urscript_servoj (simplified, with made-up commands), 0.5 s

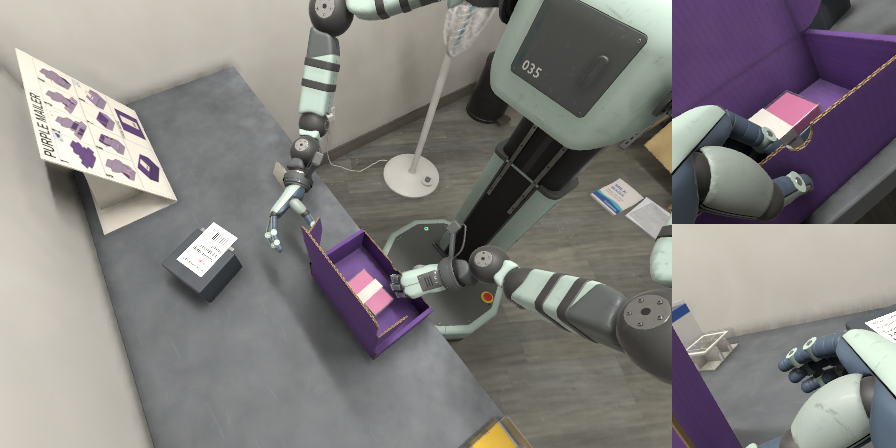R joints 71 42 49 81 -38 -1 -21, 551 -108 914, 10 93 -35, 99 -11 0, 68, tips 13 -1 104, 18 80 105, 4 80 105, -10 80 102. L joints 80 24 24 112 -37 49 -56, 391 54 824, 5 -43 -90, -99 12 -11, 0, tips 15 -36 103, 18 -45 104, 4 -43 105, -10 -42 100. Torso joints 831. Base. Camera 651 198 1510, -27 -42 -86, -85 53 0
right: servoj([1.2358, 0.7325, 0.8598, 1.4218, -0.6690, -0.0258, -0.3655])
right: rq_move(39)
right: set_thumb([0.013, -0.001, 0.104])
right: set_index([0.018, 0.080, 0.105])
right: set_middle([0.004, 0.080, 0.105])
right: set_ring([-0.010, 0.080, 0.102])
left: servoj([1.4025, 0.4141, 0.4248, 1.9553, -0.6388, 0.8575, -0.9707])
left: rq_move(255)
left: set_thumb([0.015, -0.036, 0.103])
left: set_index([0.018, -0.045, 0.104])
left: set_middle([0.004, -0.043, 0.105])
left: set_ring([-0.010, -0.042, 0.100])
set_torso([0.831])
set_base([0.000, 0.000, 0.0000])

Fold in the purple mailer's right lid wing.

right: servoj([1.2457, 0.7113, 0.8398, 1.4236, -0.6723, -0.0474, -0.3722])
right: set_thumb([0.013, -0.002, 0.104])
right: set_index([0.017, 0.079, 0.105])
right: set_ring([-0.010, 0.079, 0.102])
left: servoj([1.3883, 0.4051, 0.4295, 1.9336, -0.6267, 0.8551, -0.9598])
left: set_thumb([0.019, -0.071, 0.078])
left: set_index([0.016, -0.026, 0.093])
left: set_middle([0.005, -0.030, 0.098])
left: set_ring([-0.010, -0.039, 0.100])
